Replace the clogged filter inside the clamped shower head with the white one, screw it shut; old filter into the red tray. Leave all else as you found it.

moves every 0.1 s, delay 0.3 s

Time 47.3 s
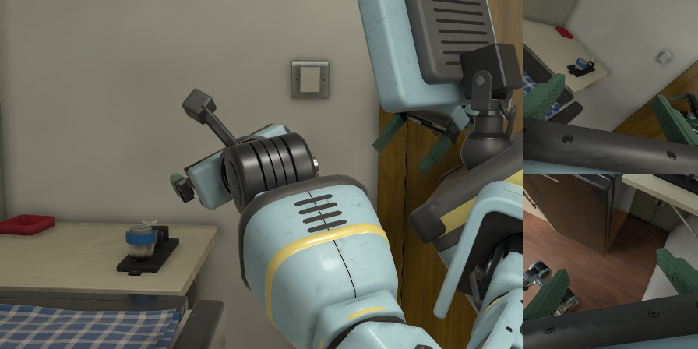C509 R561548569437575478447479582110e622558633 L489533469473507596587458528110e535568357

hold
R500498500 L500497500
R501492500e493496500 L501492500e502491499
R501485500e491490500 L501485500e503483498
R500479499e491484499 L501479500500500501500e505472497
R500475499500500500500e486481499 L501474499e508462496
R500473500e488480499 L500473500e509458496
R500476500e493480499 L500475500e509460497
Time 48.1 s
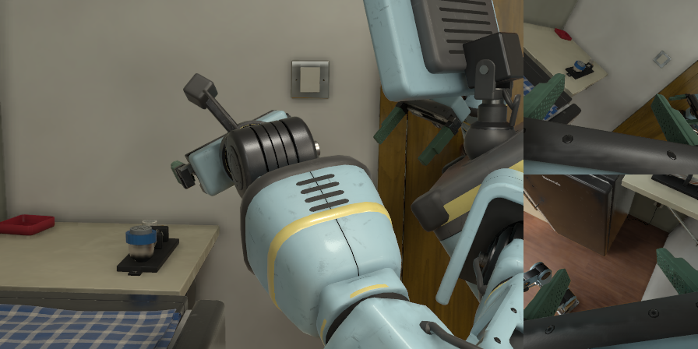C509 R562541569437575478447479582110e618553633 L489526469473506596587459527110e537560356

R500479500e498481499 L500477500e508465497
R500479500e499481499 L500480500e507467498
R500478500e499480499 L500479500e507467498
R500478500e499480499 L500477500e506468499
R500481500e499483499 L499481500e504473499
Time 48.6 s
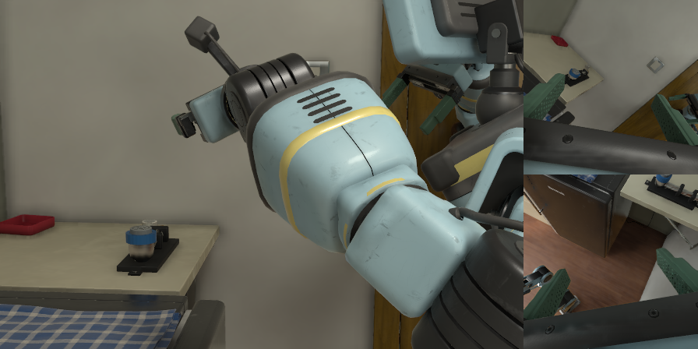C509 R562529569437574478447478582110e614544632 L490514469473507596587459528110e541542355

R499483500e499484499 L499483500e504475499
R499485500e502485499 L499484500e504476499
R499491500e504489499 L499491501e502482499
Re502496500 L499498501500500499500e501491499
hold
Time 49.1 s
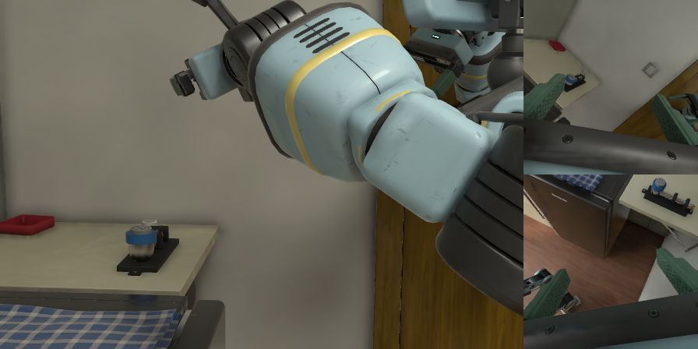C509 R562518569437574478447478582110e614534632 L489503469473507596587459528110e544526354

hold
R500498501500500500500
hold
R500500500499501499500
R498502501498502499500
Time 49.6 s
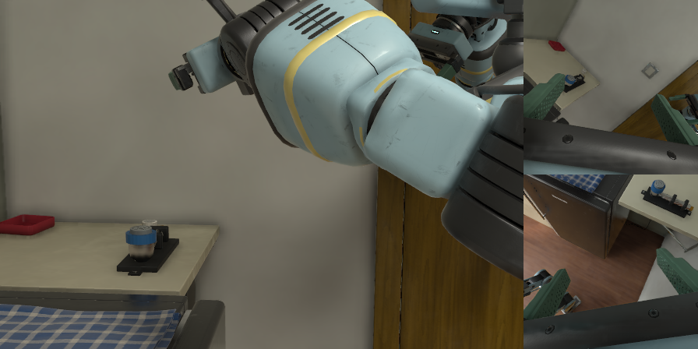C509 R561517569437574478447478582110e615532632 L489502469473507596586458528110e544521354

R496504504496505498500
R494507507492509496500
R491510510488513493500
R487514513485517491500
R484517516483520490500
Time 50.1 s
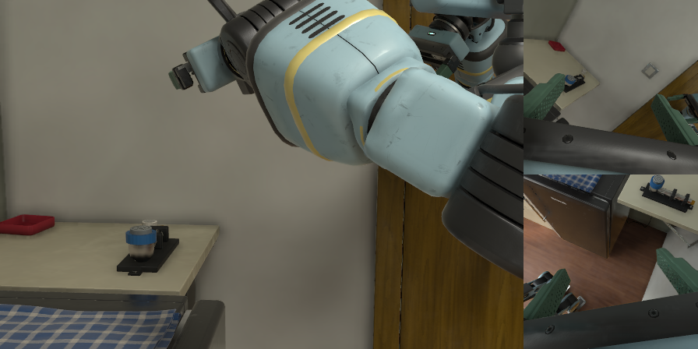C509 R560518571438575478451484586110e615532632 L489502469473507596586458528110e544521354

R483518518482522489500
R482518519482524488500
R481518520483525488500
R480519521484525488500
R480519521485525487500
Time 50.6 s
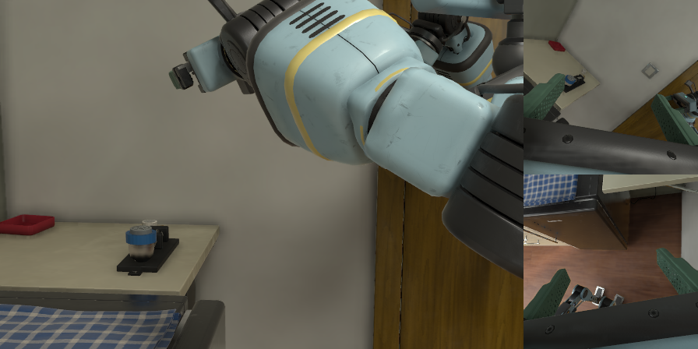C509 R552526578444579475484519597110e622536632 L489502469473507596586458528110e544521354

R479519521486526487470
R479519522487527487500
R480519522487527487500
R480519521488527488500
R480520521489528487500
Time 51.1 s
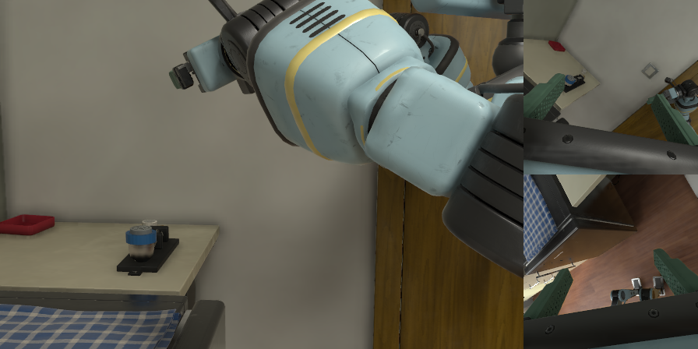C509 R539537591454586476543545579089e618540631 L489502469473507596586458528110e544521354

R481520521491528487500
R482520520492528487500
R482520519493528488500
R483520519494529488500
R485521518495529488500
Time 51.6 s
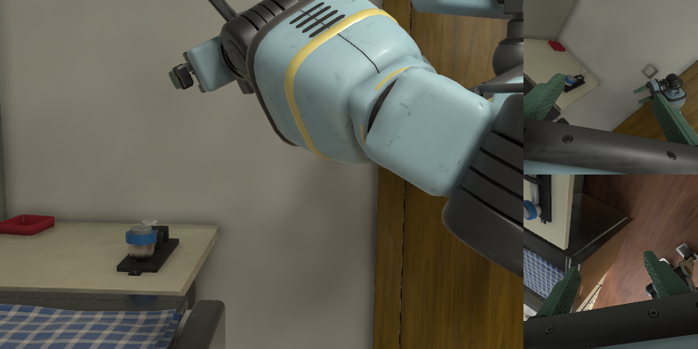C509 R529547601463591480582542540080e610542631 L489502469473507596586458528110e544521354

R486521517495530488500e485497497
R487521515497530488500e487493498
R489521514498530488500e485496497
R491521513499530489500e487496497
R492520511501530489500e486496496
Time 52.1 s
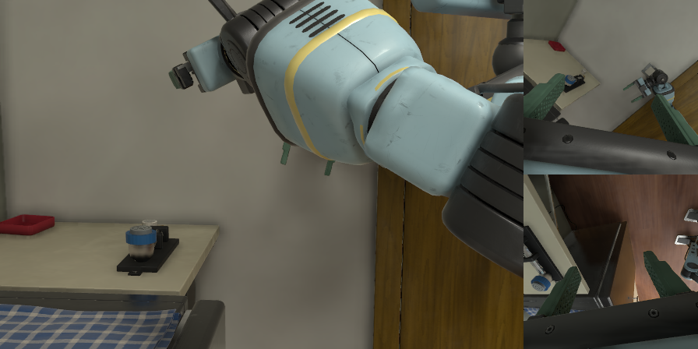C509 R520558611476596486596522485080e601544629 L489502469473507596586458528110e544521354

R494521509502530489500e485500495
R496521506503528490500e487503495
R498518505503524492500e492499497
R499513504503519494500e494496498
R500509503502513496500e497496499
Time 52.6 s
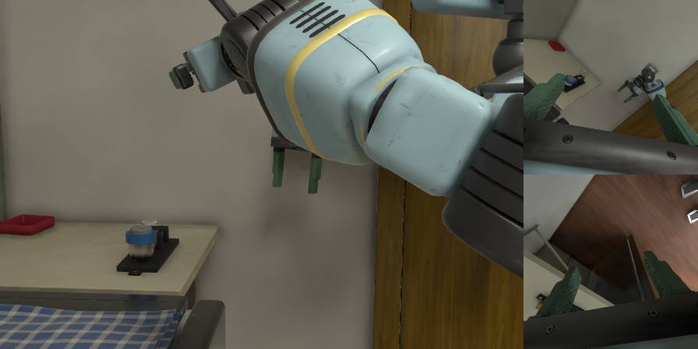C509 R516571617494600496572502431080e591542626 L489502469473507596586458528110e544521354

R500505501501507498500e498499499
hold
R500500500500501500500
hold
hold
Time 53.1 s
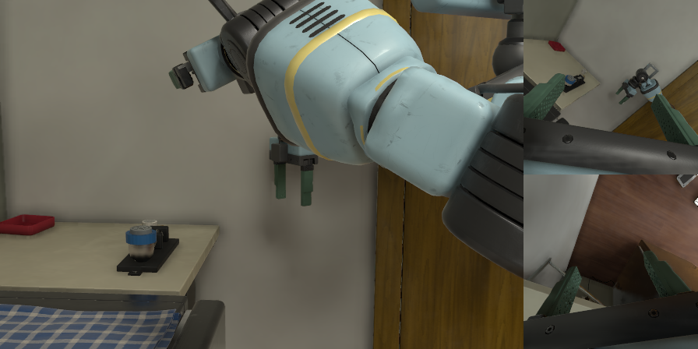C509 R515575619500600500556500417080e589541625 L489502469473507596586458528110e544521354

B501500502
B504497511
B510494525
B517490541
R498502501 B523487553
B527485563
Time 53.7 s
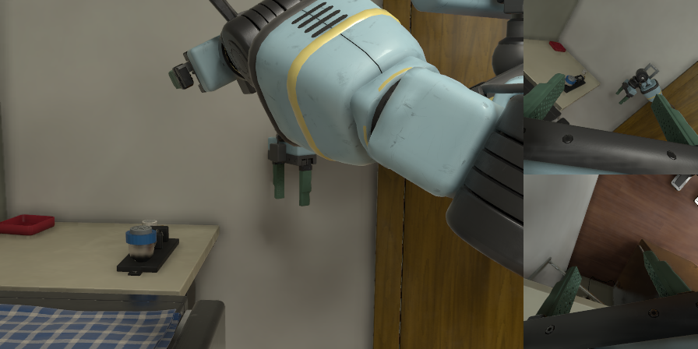C509 R514575618500600500556500417080e587541626 L489502468472507596586458529110e545521354

B529484569
B529484570
B528485567
L500500499 B526486562
B522488552
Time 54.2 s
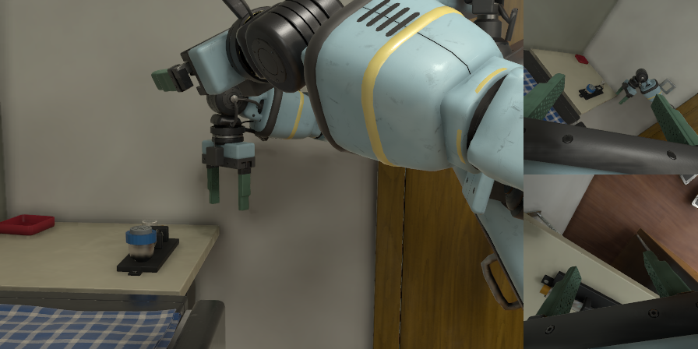C509 R478575605500600500572500431080e549541627 L485502453452507588578458546110e564521353

B516491539
B510495524
B504498509
hold
hold
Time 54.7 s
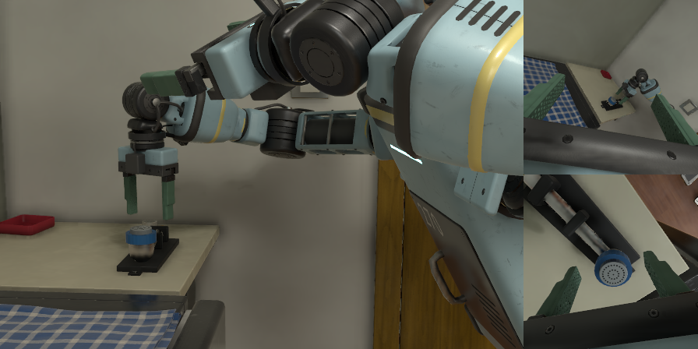C509 R443576582501600500586499448080e506541619 L483502436434507575566458562110e583521356

hold
hold
hold
R500504498
R500510496500501500500
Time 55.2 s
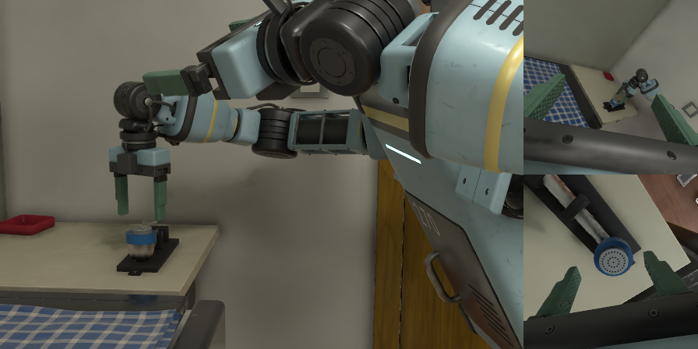C509 R443575581500600500586500449080e506541619 L484502435434507575566458562110e584521356

R499519495500502500500
R499524495500502500500
R500521497500502500500
R500514499
R500507501
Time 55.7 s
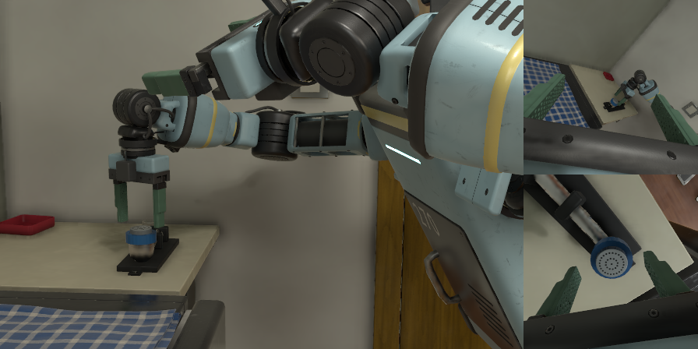C509 R442580580500600500585500448080e506543619 L484502435434507575566458562110e584521356

hold
hold
hold
R501497501500500501481
R501495502500500501460
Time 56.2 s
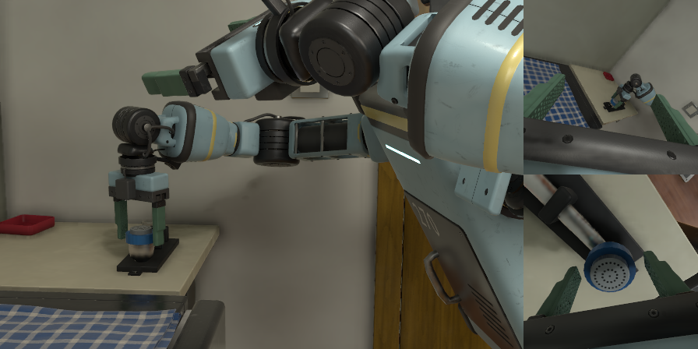C509 R442586579500600500584499446080e507546619 L484502435434507575566458562110e584521356

R501496501500498500461
R501499500500494499500
R500500499500482499500
R500500499500469499500
R500500500500457499500
R500500500500448499500
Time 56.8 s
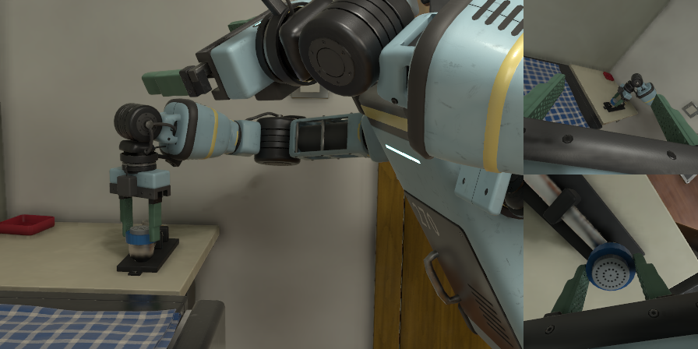C509 R443585580500600500586500449056e507545620 L484502435434507575566458562110e583521356

R500500500500445499500
R500500500501444498500
R500500500501444498500
R501500500501444498500
R501500500501445498500
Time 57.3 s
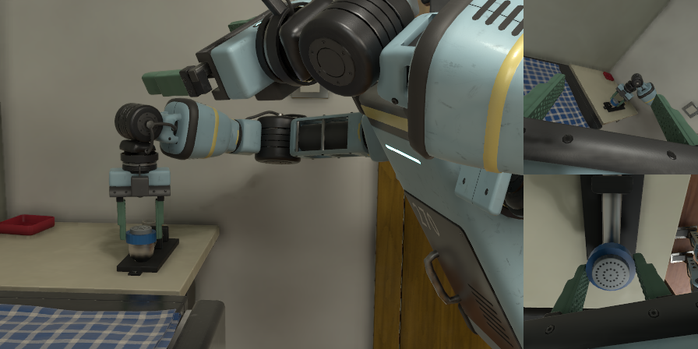C509 R443585580499600499593501538056e508544620 L484502435434507575566458562110e583521356

R501500500502445498500
R500500500502445499500e498494499
R500500500502444499500
R500500500502444499500
R500500500502444499500
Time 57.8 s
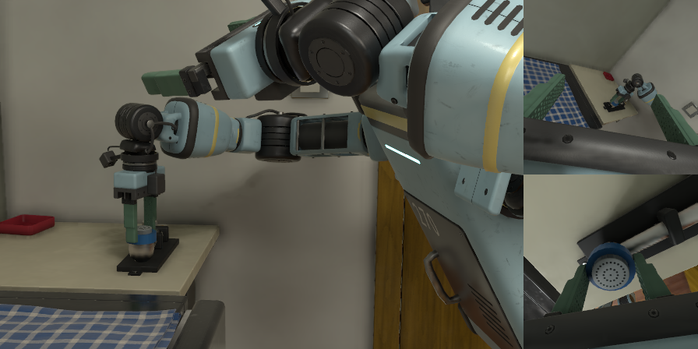C509 R443585580499600498514502599056e508543621 L484502435434507575566458562110e583521356

R500500500502444499500
R500500500502445500500
R500500500501445500500
R500500500501444500500
R500500500501445500500
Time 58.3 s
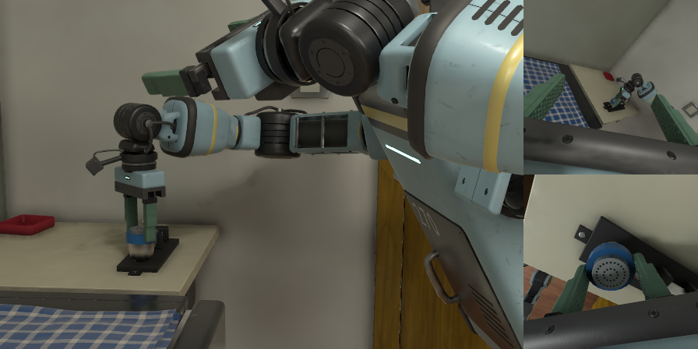C509 R443585580500600499428501570056e507542620 L484502435434507575566458562110e584521356

R500500500501445500500
R500500500500444500500
R500500500500444500500
R500500500500445500500
R500500500500445499500e499494500
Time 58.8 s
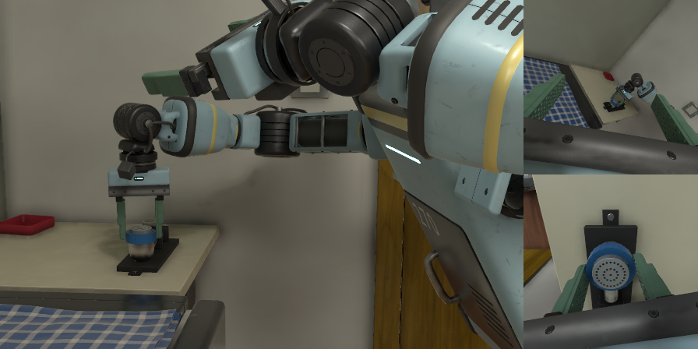C509 R443585580500600500403500474056e507541620 L484502435434507575566458562110e583521356

R500500500500444499500
R500500500500445499500
R500500500501453499500
R500500500501462499500
R500500500501478499500
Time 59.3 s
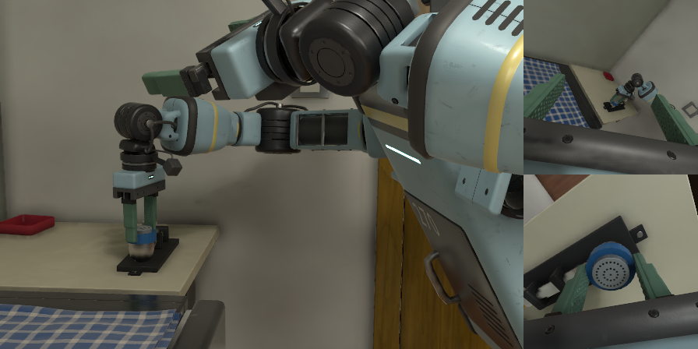C509 R443585580499600500474499403056e508540621 L484502435434507575566458562110e583521356

hold
hold
R500500500501502499510
R500500500501506499509
R500500500501518500500
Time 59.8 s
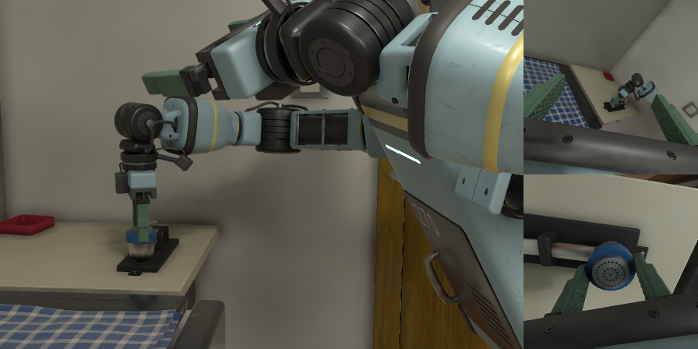C509 R443585580499600499529499404056e508540621 L484502435434507575566458562110e583521356

R500500500500531500500
R500500500500543500500
R500500500500551501500
R500500500500554501500
R500500500500554500500
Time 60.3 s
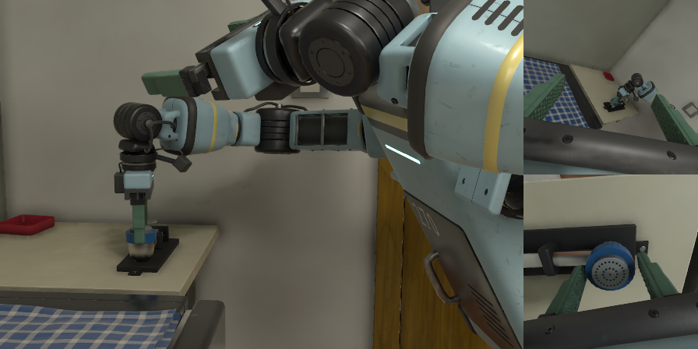C509 R443585580500600500504500400065e507540621 L484502435434507575566458562110e584521356

R500500500500555500500e500498500
R500500500500554501500
R500500500500554501500
R501501500500554500500
R500500500500555501500
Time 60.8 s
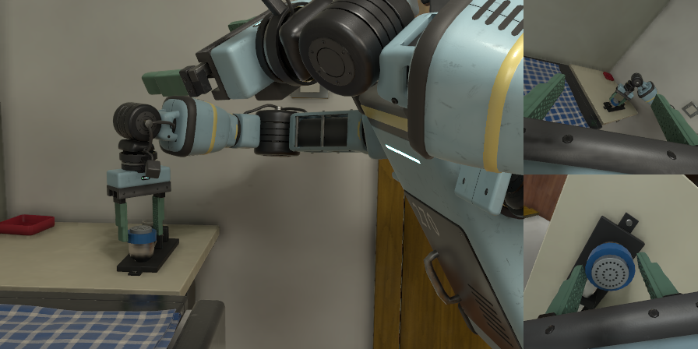C509 R443585580500600500413500451065e507540621 L484502435434507575566458562110e584521356

R500499500500555501500
R500500500500554500500
R500500500500555500500
R500500500501555501500e500499500
R500500500501554501500
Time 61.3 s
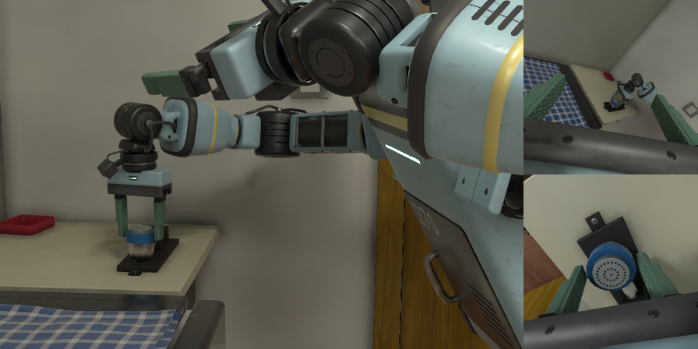C509 R443585580500600500408500540065e507542620 L484502435434507575566458562110e583521356

R500500500500554501500
R500501500500555501500
R500500500500555501500
R500500500500554500500
R500500500500554500500e500499500
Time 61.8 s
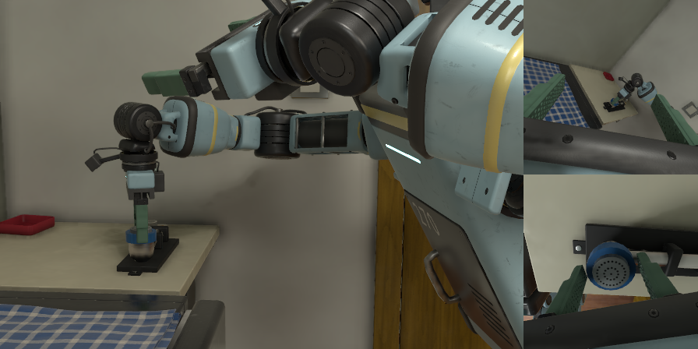C509 R443585580500600500487500599065e507543620 L484502435434507575566458562110e584521356

R500500500500555501500
R500500500500554501500
R500501500500555500500
R500500500500554500500
R500499500500553501500
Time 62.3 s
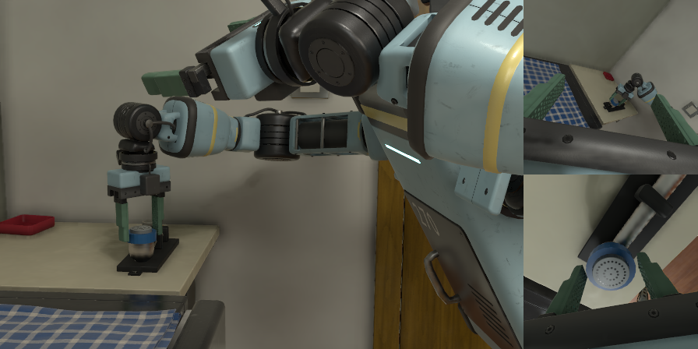C509 R443585580500600500578500563065e507543620 L484502435434507575566458562110e583521356

R500500499500546501500
R500500500500537500474
R500500500500523500500
R500500500
R500500500500489500500
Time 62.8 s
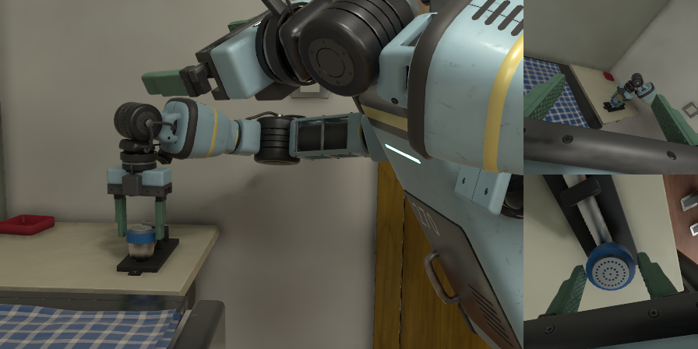C509 R443585580500600500595500470065e507545620 L484502435434507575566458562110e583521356

R500500500500471500500
R500500500500457499500e500494501
R500500500500449499500
R500500500500445499500
R500500500500444499500
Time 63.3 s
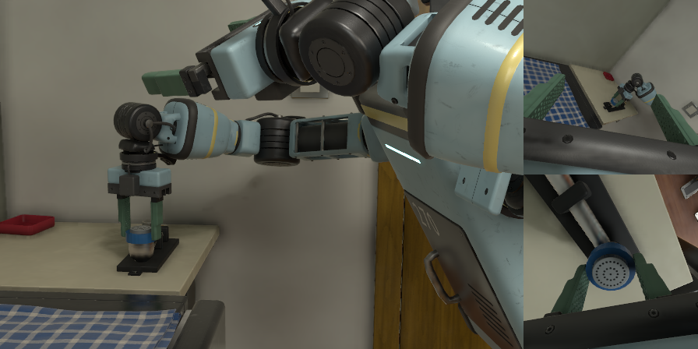C509 R443585580500600500595500470056e507545619 L484502435434507575566458562110e584521356

R500500500500445499500
R500500500501445499500
R500500500501444498500
R500500500501444498500
R500500500501444499500
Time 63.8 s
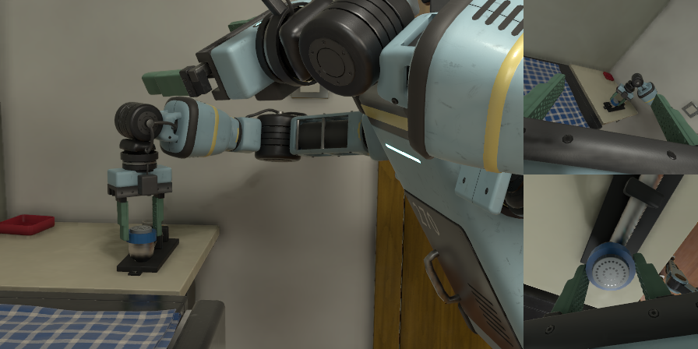C509 R443585580499600499577501564056e508544620 L484502435434507575566458562110e584521356

R500500500501445499500
R500500500501445499500
R500500500502444499500
R500500500502445499500
R500499500501445499500
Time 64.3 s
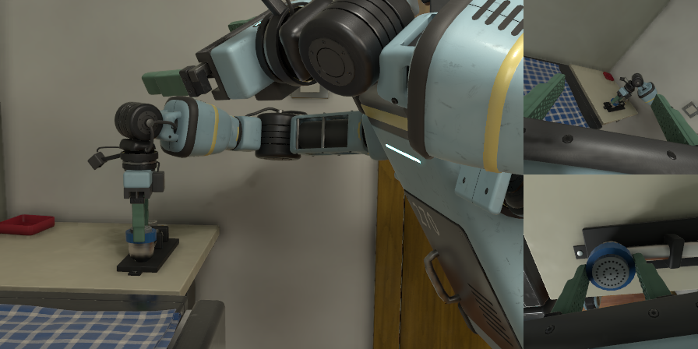C509 R443585580499600499483501599056e508543620 L484502435434507575566458562110e584521356

R500499500501444500500
R500498500501444500500e500494501
R500498500501445500500
R500498500501444500500
R500497500501444499500
